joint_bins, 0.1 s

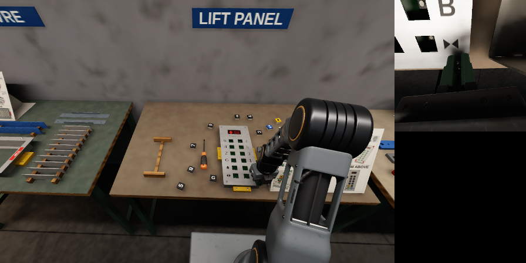R joints 14 32 125 -1 23 -23, 410 -87 57, 0 -1 -100, 17 -99 1, 8. Torso joints 579. Base. Camera 20 170 758, 70 3 -72, 4 -100 0

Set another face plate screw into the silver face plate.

128 129 128 128 127 128 1 128 128 128 128
